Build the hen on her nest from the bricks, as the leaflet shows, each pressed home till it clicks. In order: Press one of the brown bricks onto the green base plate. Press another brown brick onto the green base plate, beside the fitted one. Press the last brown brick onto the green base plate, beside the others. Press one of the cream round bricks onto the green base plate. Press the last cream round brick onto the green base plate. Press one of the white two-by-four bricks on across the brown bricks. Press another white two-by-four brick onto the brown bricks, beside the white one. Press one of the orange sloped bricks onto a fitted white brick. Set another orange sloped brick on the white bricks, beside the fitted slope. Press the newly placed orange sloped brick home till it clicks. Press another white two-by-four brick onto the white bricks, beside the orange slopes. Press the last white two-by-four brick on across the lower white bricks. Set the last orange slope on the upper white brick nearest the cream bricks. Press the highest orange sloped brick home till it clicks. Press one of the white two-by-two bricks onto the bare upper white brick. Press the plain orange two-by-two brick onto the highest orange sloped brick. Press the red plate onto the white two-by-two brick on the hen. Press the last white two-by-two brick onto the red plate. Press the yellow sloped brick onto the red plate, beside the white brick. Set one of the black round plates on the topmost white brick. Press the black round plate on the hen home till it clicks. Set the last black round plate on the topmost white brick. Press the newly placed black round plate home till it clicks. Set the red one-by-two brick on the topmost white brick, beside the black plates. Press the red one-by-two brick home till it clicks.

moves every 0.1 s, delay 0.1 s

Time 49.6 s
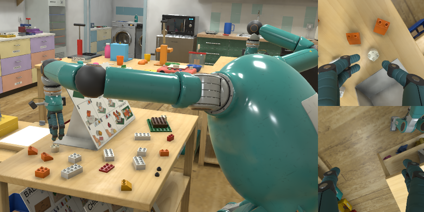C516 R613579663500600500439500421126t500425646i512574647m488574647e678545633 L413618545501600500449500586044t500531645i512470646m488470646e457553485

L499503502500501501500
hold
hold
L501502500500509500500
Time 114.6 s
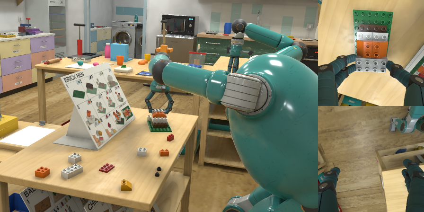C516 R598579677500600500461500408126t500425646i512574647m488574647e668545665 L508618637499600501401499488057t500538645i512464646m488464646e508559562

hold
hold
L501505499t500480496i500514498m500514498
L500501500t500493500i500505500m500505500
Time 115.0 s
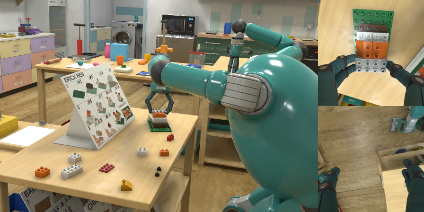C516 R598579677500600500461500408126t500425646i512574647m488574647e668545665 L508619637499600501401500487057t500538645i512464646m488464646e508559561

L500500501t500501500i500499500m500499500
Lt500502500i500498500m500498500
L500500501t500503500i500497500m500497500
L500498500t500504500i500497500m500496500
L499488498t500505500i500495500m500495500
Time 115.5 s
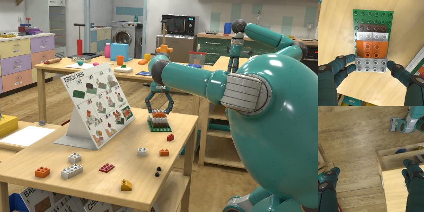C516 R598579677500600500461500408126t500425646i512574647m488574647e668545665 L508618637500600501401500487063t500541645i512461646m488461646e508559562

L496479493t500503500
L487479476500499500500t500506500i500493500m500493500
L477484460500498499500
L472490450500496499500
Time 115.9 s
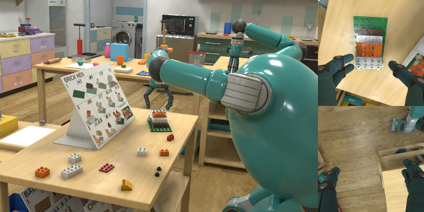C516 R598579678500600500461500408126t500425646i512574647m488574647e668545665 L505611632499600501401499487073t500546645i512456646m488456646e504555557

L471494448500494500500
L471497447500492500500
L471498448499490499500
L470499447499489499500
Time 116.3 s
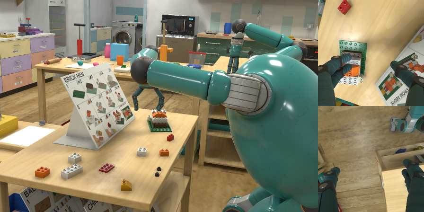C516 R598579677500600500461500408126t500425646i512574647m488574647e668545665 L494608610499600502402500479080t500550645i512452646m488452646e490553534

L471499448499490500500
L471499447499490500500
L471499447500490500500
L471500448500489500500
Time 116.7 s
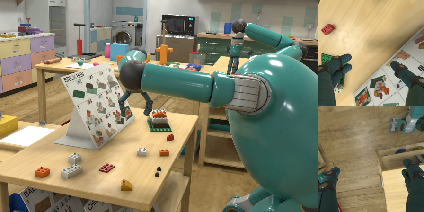C516 R598579677500600500461500408126t500425646i512574647m488574647e668545665 L481608586500600501407500463080t500550645i512452646m488452646e484553511

L471501447499489500500
L471500448499490499500e505494454
L471500448500490499500
L471501447500489500500
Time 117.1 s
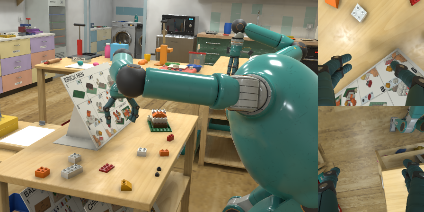C516 R598579677500600500461500408126t500425646i512574647m488574647e668545665 L469608563500600501414500449080t500550645i512452646m488452646e485552490

L471503447499489500500
L471502447499490500500
L471503448499490500500
L471504447500489500500
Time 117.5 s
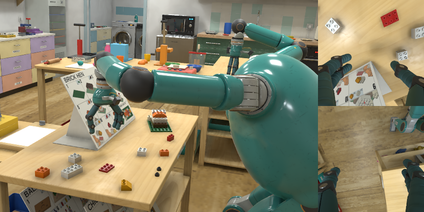C516 R598579677500600500461500408126t500425646i512574647m488574647e668545665 L457608540500600501423500436080t500550645i512452646m488452646e490551473

L472505448500489500500
L472507448499490501500
L474510453499491501500
L478515461500492500500
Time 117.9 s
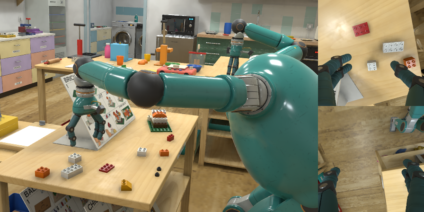C516 R598579677500600500461500408126t500425646i512574647m488574647e668545665 L445611517500600500434500425080t500550645i512452646m488452646e495551462

L484518471500493500500
L491518484500495500500
L496515493
L499508499499499501500
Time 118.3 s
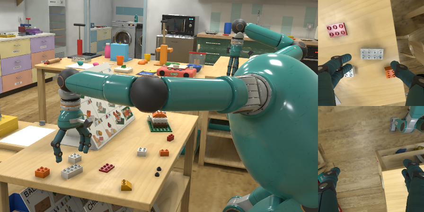C516 R598579677500600500461500408126t500425646i512574647m488574647e668545665 L438618504500600500442501418080t500550645i512452646m488452646e497554459

L500503500
L500500501500500500500
L500500500
hold
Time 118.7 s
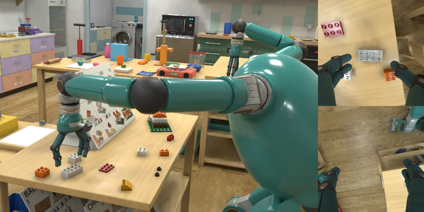C516 R598579677500600500461500408126t500425646i512574647m488574647e668545665 L438620504500600500443500418080t500550645i512452646m488452646e497554459

L500501500
Re500500499 L501507501500499500500e500498501
L501514501t500498500i500501500m500501500
L500517501500499500500
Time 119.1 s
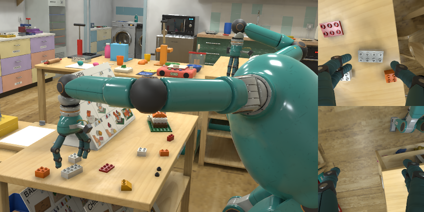C516 R598579677500600500462500408126t500425646i512574647m488574647e668545665 L438622504500600500444500417080t500550645i512452646m488452646e497554459

L500518501500499500500t500494500i500505500m500505500
L500514501t500496501i500504501m500503501
L500509500t500489500i500509500m500509500
Lt500501500i500502500m500502500
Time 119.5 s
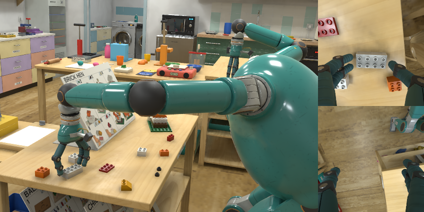C516 R598579677500600500461500408126t500425646i512574647m488574647e668545665 L438629504500600500444500417071t500544645i512456646m488455647e496556459

Lt500493499i500508499m500508499
Lt500496500i500504500m500504500
L500500500i500505500m500505500
Li500503500
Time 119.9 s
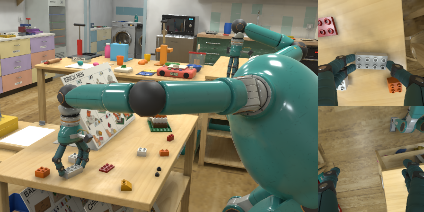C516 R598579677500600500461500408126t500425646i512574647m488574647e668545665 L438629504500600500444500417060t500540645i512462646m488462646e496557459

Lt500487498i500510499m500510499
Lt500477495i500517497m500516497
Lt500475494i500519497m500519497
Lt500474493i500521496m500520496
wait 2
L500488501t500475494
L502476503
L510466514500502500500
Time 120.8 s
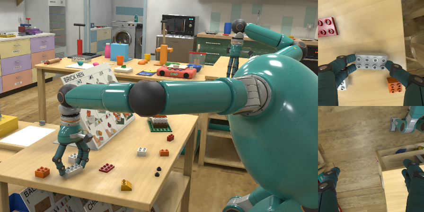C516 R598579677500600500461500408126t500425646i512574647m488574647e668545665 L438627504500600500444500417057t500537645i512463646m488463646e496556459

L518463527500504500500
L525469540500506500500
L530480547500507500500
L532488551500509500500
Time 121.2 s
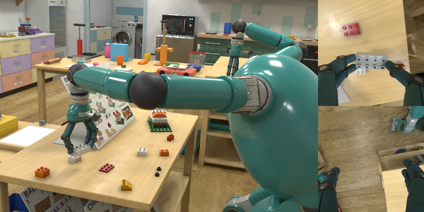C516 R598579677500600500461500408126t500425646i512574647m488574647e668545665 L444613515499600500440500420057t500537645i512463646m488463646e496552460

L532492551500511499500e489497523
L532495551500512499500
L532495551500511500500
L533497552500511500500
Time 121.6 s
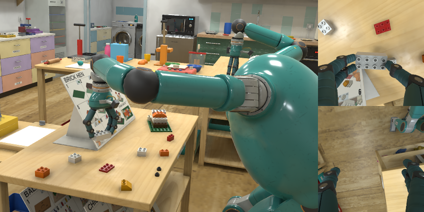C516 R598579677500600500461500408126t500425646i512574647m488574647e668544665 L458609537500600500428500430057t500537645i512463646m488463646e491551470

L533497552501511499500
L533498552501512499500
L532499551500512500500
L532499551500511500500e494500547
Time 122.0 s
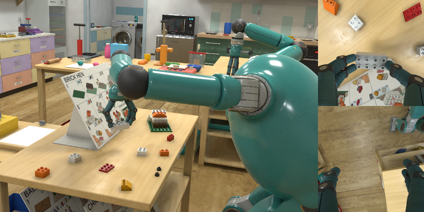C516 R598579677500600500461500408126t500425646i512574647m488574647e668544665 L472608560500600500417500444057t500537645i512463646m488463646e486552486

L533499552500511499500e498498550
Re500500501 L533499552501511500500
L533499553501512500500
L533504550500512499500
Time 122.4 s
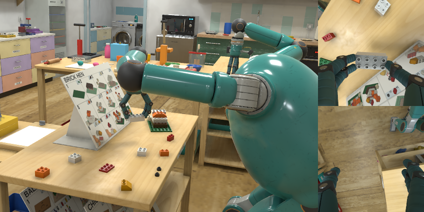C516 R598578678500600500461500408126t500425646i512574647m488574647e668544665 L486606583500600501409500458057t500537645i512463646m488463646e484552508

L532499551501511500500
L532502550501511500500
L531502548500511500500
L527503541500509500500
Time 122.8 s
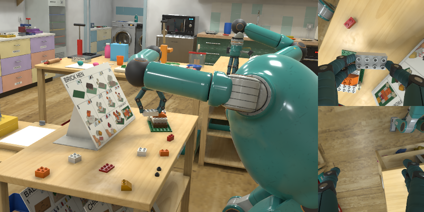C516 R598579677500600500461500408126t500425646i512574647m488574647e668545665 L499608605501600500403501475057t500537645i512463646m488463646e488554531

L521503533501507500500
L514505522501505500500
L509506514
L504504506501501501500
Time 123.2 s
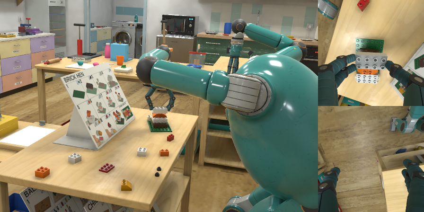C516 R598579678500600500461500408126t500425646i512574647m488574647e668545665 L509609620501600500401501486057t500537645i512463646m488463646e496554546

hold
hold
L499500500
hold
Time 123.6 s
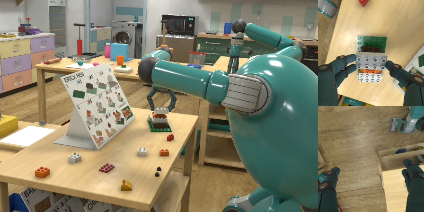C516 R598579677500600500461500408126t500425646i512574647m488574647e668545665 L510610621500600501401500487057t500537645i512463646m488463646e497555547

L500503500
L500508500499500500500
L499511500
L499511501499500500500
L500510502
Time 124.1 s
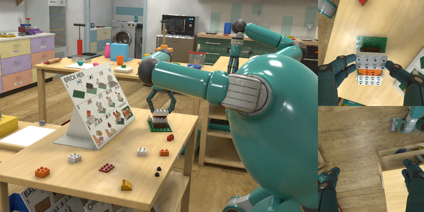C516 R598579677500600500461500408126t500425646i512574647m488574647e668545665 L509613621500600500401500487057t500537645i512463646m488463646e497556548

L501509502
L501506501
L499503500
L499503500
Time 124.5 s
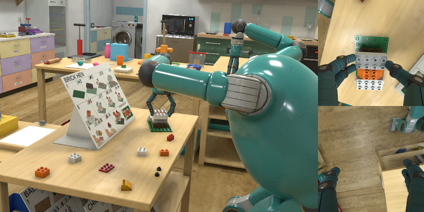C516 R598579677500600500461500408126t500425646i512574647m488574647e668545665 L510617622500600499401500487057t500537645i512463646m488463646e497558549

L499505500499500500500
L500508500498500499500
L501511501498500499500
L501512501498500499500
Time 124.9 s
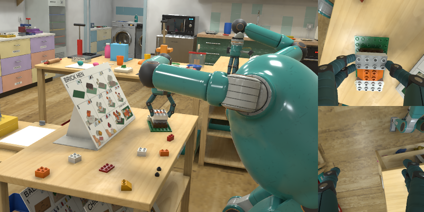C516 R598579677500600500461500408126t500425646i512574647m488574647e668545665 L510618622501600498401500487057t500537645i512463646m488463646e498559549

hold
hold
L500505500t500481496i500515498m500515498
L500501500t500493499i500505500m500505500
L500500500t500501500i500499500m500499500
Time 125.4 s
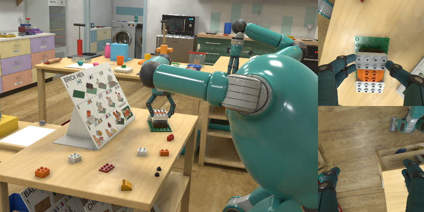C516 R598579677500600500461500408126t500425646i512574647m488574647e668545665 L510618622501600497401501487057t500538645i512463646m488463646e498559550

Lt500502500i500498500m500498500
L500500500t500503500i500497500m500497500
L500497500t500504500i500496500m500496500
L500487498t500505500i500495500m500495500
L500477493t500495500i500505500m500505500
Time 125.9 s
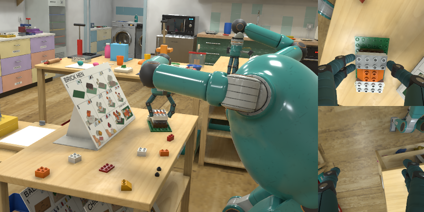C516 R598579677500600500461500408126t500425646i512574647m488574647e668545665 L510618622502600497401501487065t500542645i512459646m488459646e498559550

L501477473t500495500i500505500m500505500
L502482452t500495500e476486458
L502489441t500495500i500505500m500505500e474492448
L503495438500500500500i500505500m500505500e477496444
